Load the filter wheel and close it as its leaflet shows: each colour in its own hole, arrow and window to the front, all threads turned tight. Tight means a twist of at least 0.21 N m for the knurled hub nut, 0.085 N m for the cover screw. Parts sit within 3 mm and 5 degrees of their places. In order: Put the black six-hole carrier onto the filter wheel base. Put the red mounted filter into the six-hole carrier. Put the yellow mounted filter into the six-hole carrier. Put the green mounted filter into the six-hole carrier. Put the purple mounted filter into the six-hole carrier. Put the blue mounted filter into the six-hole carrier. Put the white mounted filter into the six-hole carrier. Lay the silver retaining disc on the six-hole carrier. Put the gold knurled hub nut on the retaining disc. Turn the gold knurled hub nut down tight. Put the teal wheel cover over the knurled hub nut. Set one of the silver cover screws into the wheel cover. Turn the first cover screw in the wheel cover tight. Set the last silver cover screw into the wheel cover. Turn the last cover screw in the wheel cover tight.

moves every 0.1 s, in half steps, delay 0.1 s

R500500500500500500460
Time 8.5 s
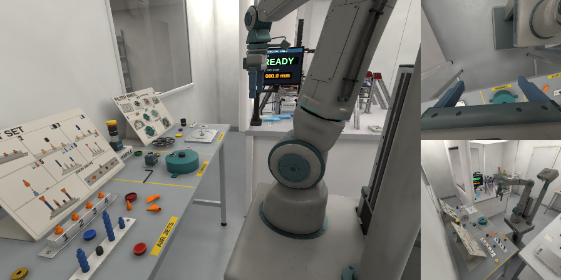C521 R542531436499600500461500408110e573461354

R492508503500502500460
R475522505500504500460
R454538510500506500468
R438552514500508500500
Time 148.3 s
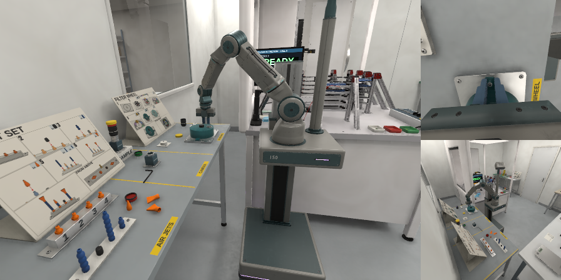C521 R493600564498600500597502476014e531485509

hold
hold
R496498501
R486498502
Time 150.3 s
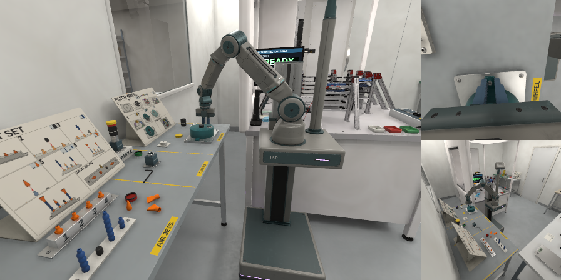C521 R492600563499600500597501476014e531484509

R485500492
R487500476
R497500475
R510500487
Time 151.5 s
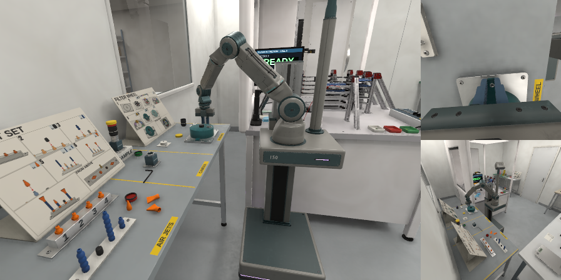C521 R491600563500600500597500476014e530485508

R515500508
R511498526
R501498524
R488500512
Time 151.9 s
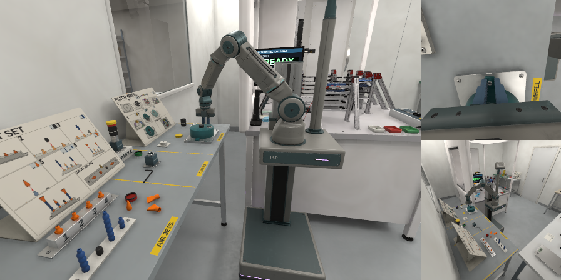C521 R492600563499600500597501476014e531484509

R483500490
R487500474
R497500475
R510500487
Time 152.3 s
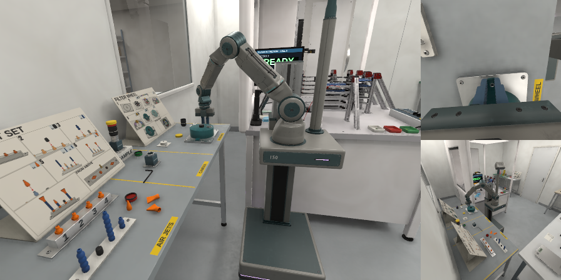C521 R491600562500600500597500476014e530485507

R515500508
R511498526
R501500524
R490500513
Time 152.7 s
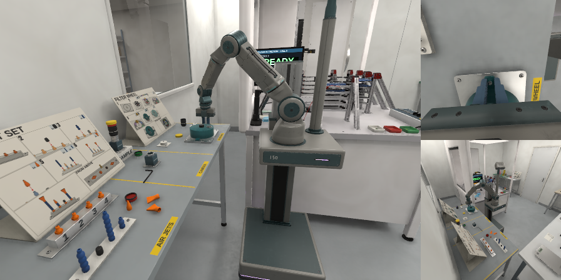C521 R493600564499600500597501476013e531485510

R483500490
R487500474
R497498475
R510498487
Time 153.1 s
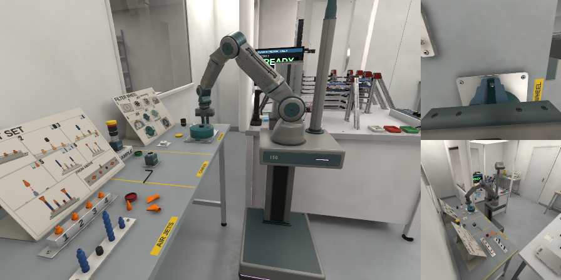C521 R491600563499600500597501476014e530485508

R515500510
R511500526e496506512
R501500524e491510509
R488500511e490510503
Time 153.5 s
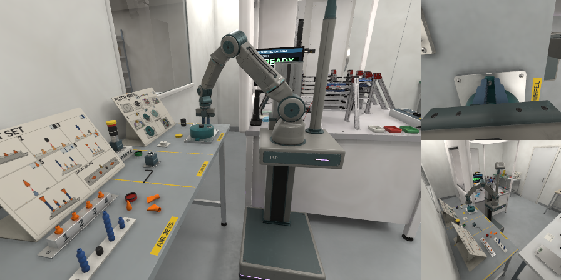C521 R492600564499600500597501476014e531484509

R485500490e493504493
R487500476e498498486
R497500475e504492486
R508500485
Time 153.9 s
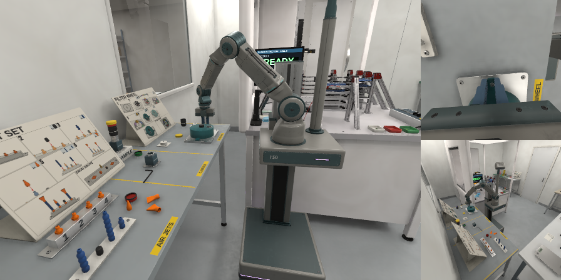C521 R491600563500600500597500476014e530485508

R513500506
R513500524
R511500522
hold
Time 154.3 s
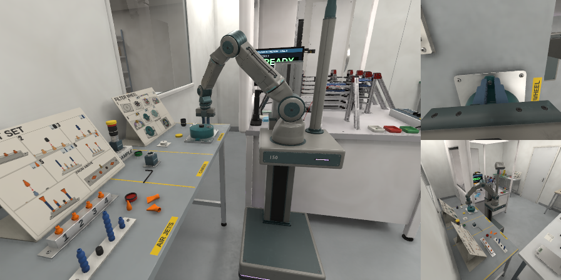C521 R492600563499600500597501476014e531484508

hold
R508500503
R505500505
R501498504
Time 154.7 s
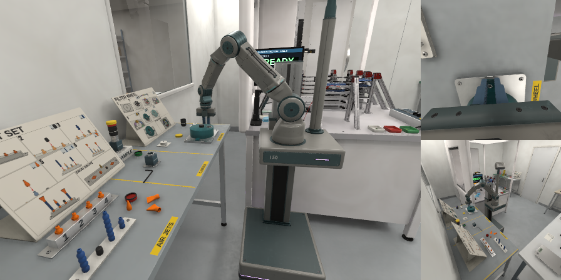C521 R493600564498600500597502476014e531484509

R498496502500502498500
R496498497500510500500
R497500494500518500500
R499500494500516500500
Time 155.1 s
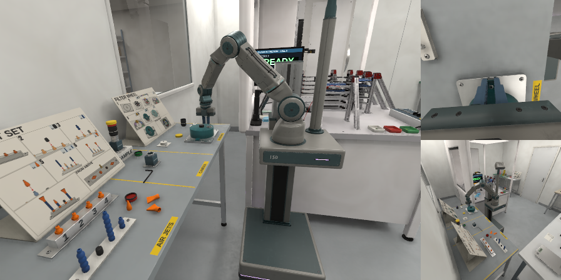C521 R492599565499600500596501473013e531485509

hold
hold
R500500500500500500487
R500500500
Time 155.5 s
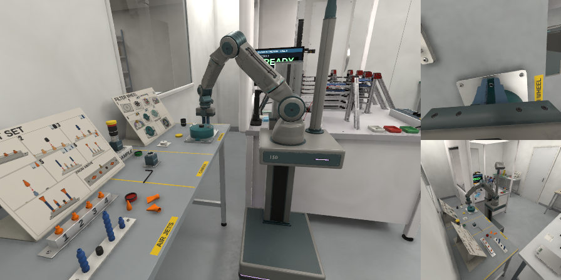C521 R492600564498600500594501466013e530485508

hold
hold
R500500500500502500500
R500500500498514500500
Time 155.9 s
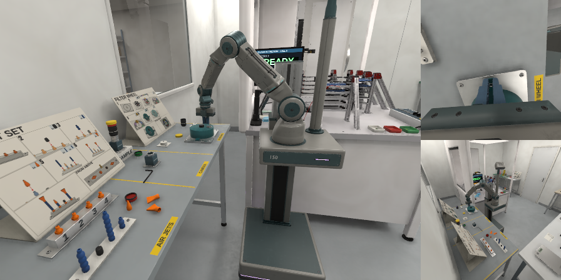C521 R492600564499600500594501466008e530485508

R500500500498526500500
R500500500500532500500
R500500498502534500500
R500500498500534500500
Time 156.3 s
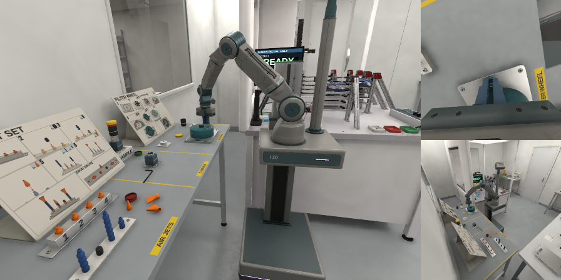C521 R493600564499600500584501446008e529485506

R500500498500534500500
R500500498500528500500
R500500500500520500500
R500500500498518500500
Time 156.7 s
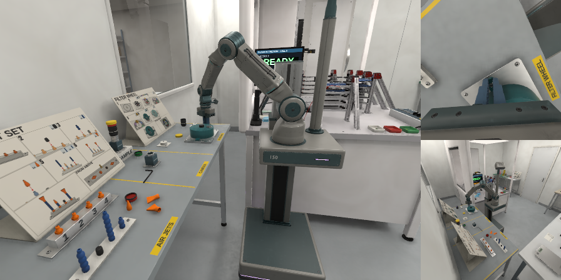C521 R493600564499600500572501431008e528486505

R500500500500516500500
R500500500500510500500
hold
hold
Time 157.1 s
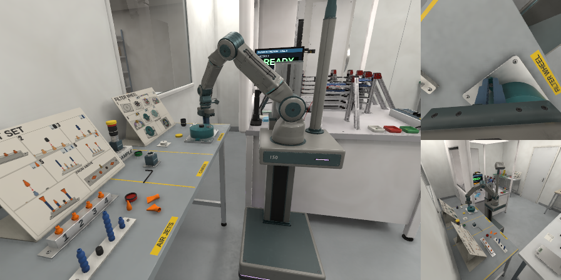C521 R493600564499600499567500425008e527487504

R500500500500500500510
R500500500500500500504
hold
hold
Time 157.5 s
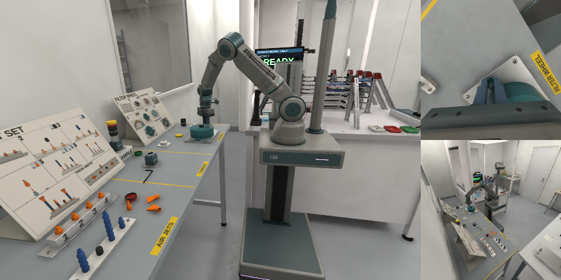C521 R493600564499600499566500425012e527487504

R500500500500482500500e500500498
R498498502502452502500
R498498502502446502488
R500498502500470500500
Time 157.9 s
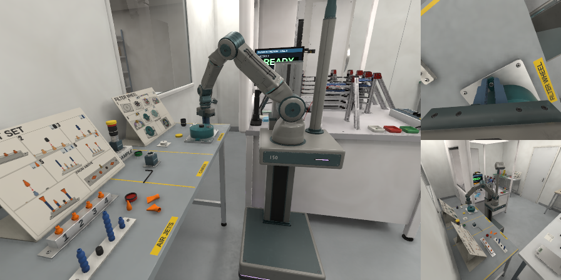C521 R492599564498600500583501445008e529486506

hold
hold
R500498502500506500500
R500498502500516500500
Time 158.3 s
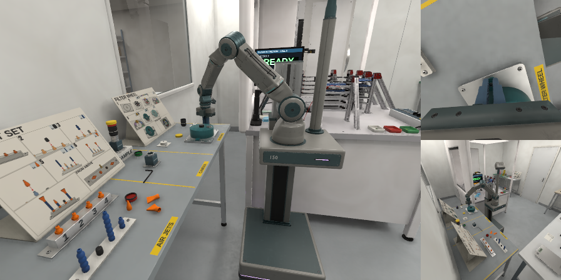C521 R492599564499600499585501448008e529486506

R500498500500522500500
R500498500502524500500
R500498500500524500500
R500498500500520500500
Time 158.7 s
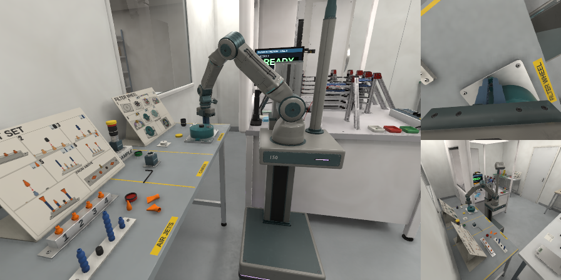C521 R493599564499600500577501436008e528486505

R500498500500518502500
R500498500500518502500
R500498500500514500500
hold
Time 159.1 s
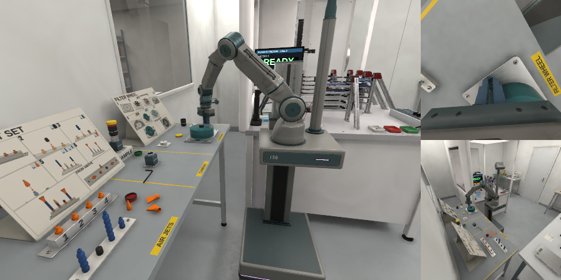C521 R493599564499600499567500426008e527486504

hold
R500498500500502500510
R500498500500502500506
R500498500
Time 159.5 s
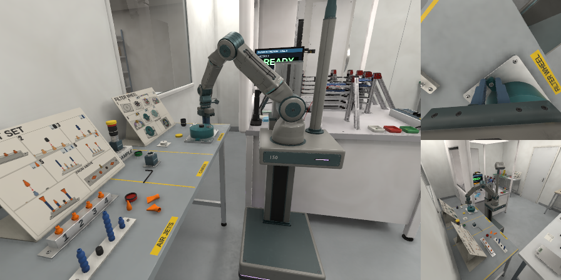C521 R493599564499600500566500425018e527487504

R500486502
R495474507500502500504
R478472525500518500500
R461476547500540500500
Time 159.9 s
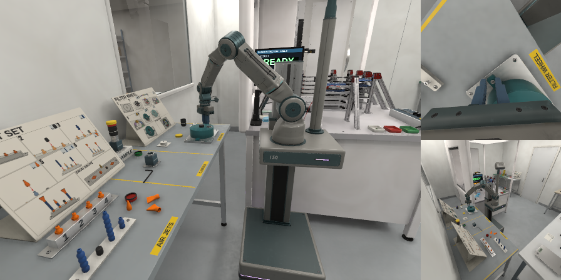C521 R492596565499600500565500424018e528486504

R451484560500558500500
R451488562500568500500e455556522
R451494560498574500500e456562524
R452498558498574500500e461564533
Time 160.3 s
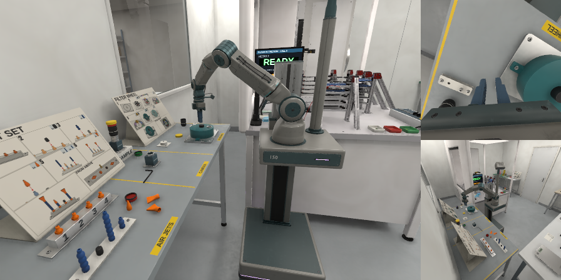C521 R481592577499600500525500403018e521494507

R451502562500572500500
R449506560500566502500
R461514547500550502500
R476520531500532500500
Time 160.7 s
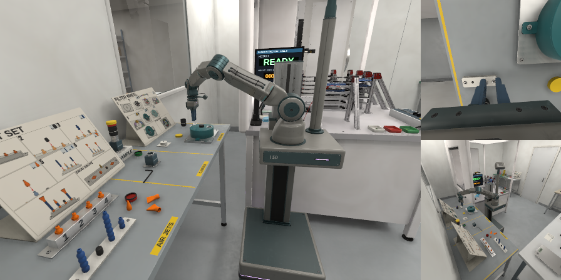C521 R471593590499600499475499403018e513509516

R488512514
R495504505
hold
hold
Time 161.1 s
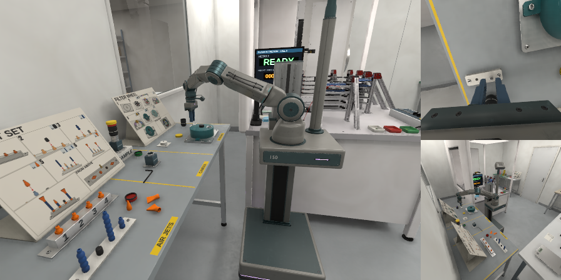C521 R468595593499600499466499406018e512515520

R498514498
R498526498
R498528500
R500520500
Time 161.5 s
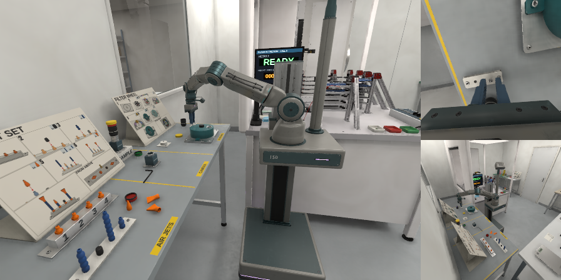C521 R468599593499600499466499406018e511516521

R500510500500502502500
hold
hold
R502498500500500500482
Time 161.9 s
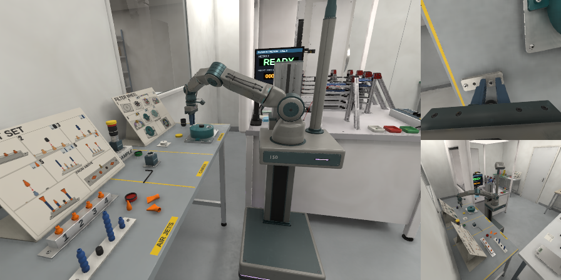C521 R468601593498600499465499406018e511517521

hold
hold
R500500500
hold
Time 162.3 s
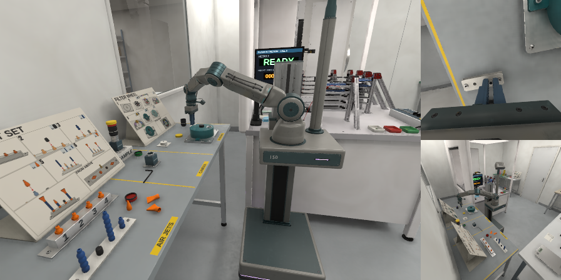C521 R468600593498600499465499406008e511517521

hold
R500478500
R500456498
R501440494502502500500
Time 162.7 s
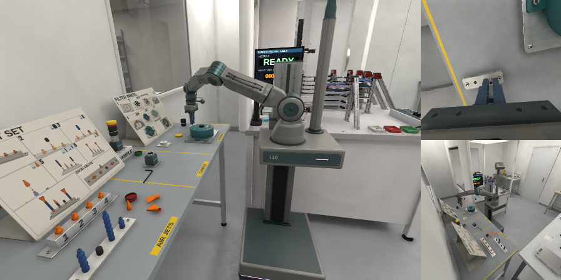C521 R468597593498600499465499406008e512516521

R502440484500508498500e505474477
R507448461500520498500
R512462439500530500500
R516472428500536500500
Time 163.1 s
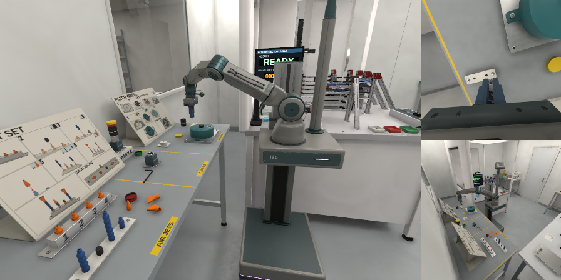C521 R469586587498600500456499410008e513509515

R520478426498536498500
R522484426498536498500
R525486425500536500500e512468425
R529488425500538500500
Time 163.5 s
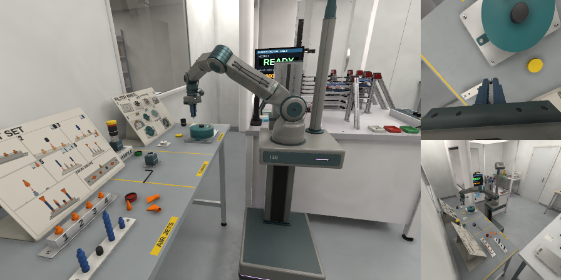C521 R474582571498600500433499426008e515500500

R530488425498538498500
R532490428498536498500
R532494428498536500500
R532494428500536500500
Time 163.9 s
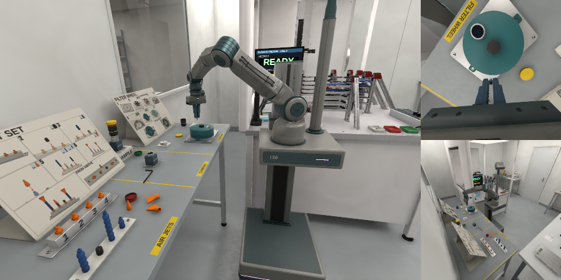C521 R481580553498600500413498450008e521491481

R534494428500536498500e526482429
R532496426500536498500e526488429
R529498425498536500500e529490433
R523498424498536500500
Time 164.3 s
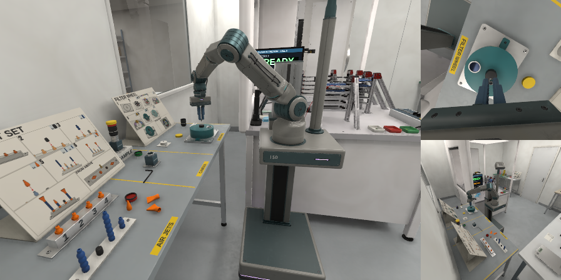C521 R488579537498600500403498475008e528488466

R512500425498538500500
R488504430500538498500
R466510439500536498500
R455514459498530500500
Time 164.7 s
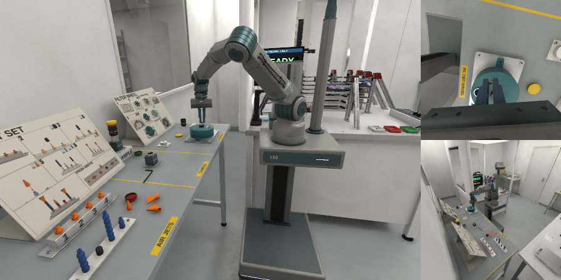C521 R488579524499600500400499500008e532488456

R458522482498526502500
R472542496500526502500
R488560498500524500500e469540494
R498558500500514500500e473536494
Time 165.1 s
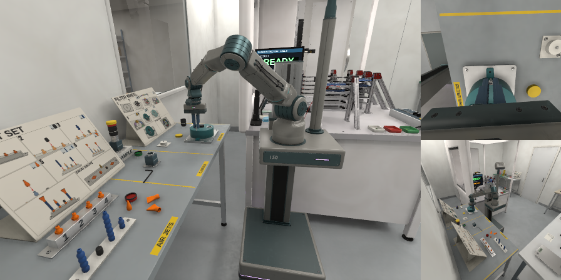C521 R481588520499600500403499522008e525498451

R502546500
R502526500
hold
R500500500500500500500
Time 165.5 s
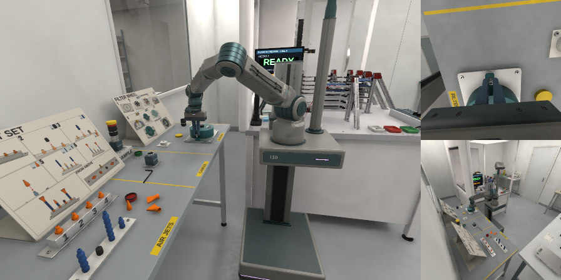C521 R481594520499600500403499524008e523501451

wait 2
R504506503
R506512503
R504512503500500498500
R500510500
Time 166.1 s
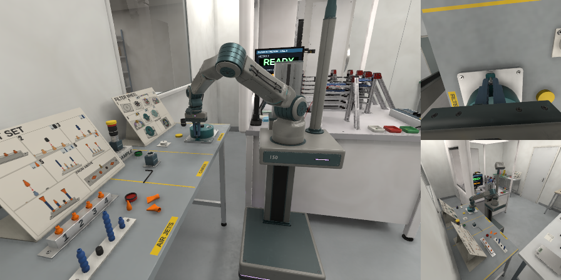C521 R482596520499600500403499524008e522501451

R500508500
R500508500
R502508498
R502508498
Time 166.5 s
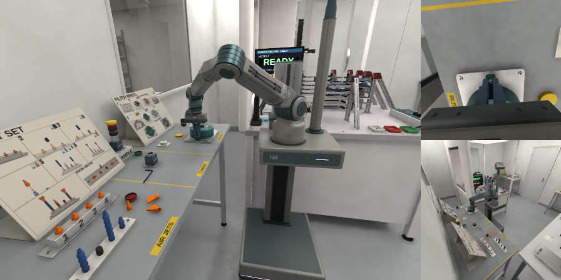C521 R482598520500600500403500524008e521503452

R502506500
R500504500
R500504500
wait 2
R500500500
hold
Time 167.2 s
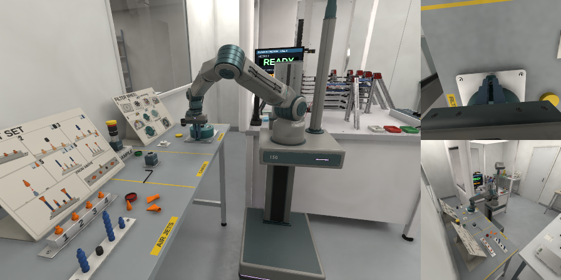C521 R482599520500600500403500524008e521503452

hold
hold
R500500500500500500510
R500500500500500500505
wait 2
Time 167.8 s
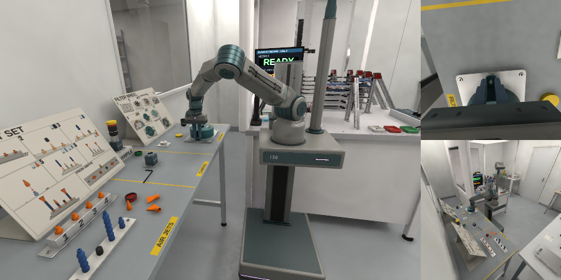C521 R482599520500600500403500524013e521503452

R498502498
R498506488
R498508484
R504506488
R510502499
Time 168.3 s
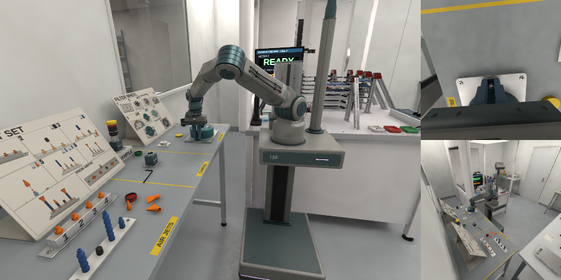C521 R481600518500600500403500524013e522503450

R512500516
R509500525
R499500524
R487500506
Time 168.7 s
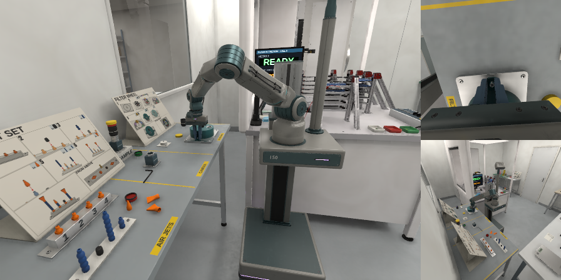C521 R482600520499600500403499524013e521502452

R484500484
R490500472
R501500478
R513498494
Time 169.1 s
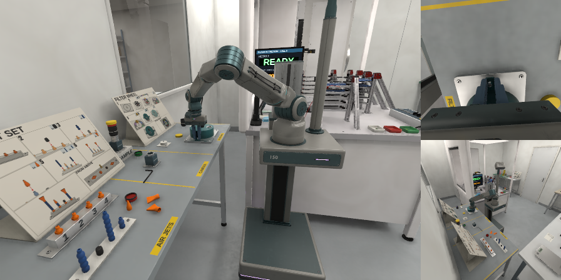C521 R481600518500600500403500524013e521503451

R516498516
R509500525e490504511
R497500520
R487500506
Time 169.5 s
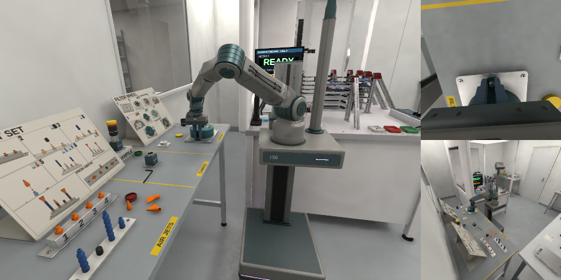C521 R482600520499600500403499524013e521502452

R486500486
R491500475
R501500478
R511500493
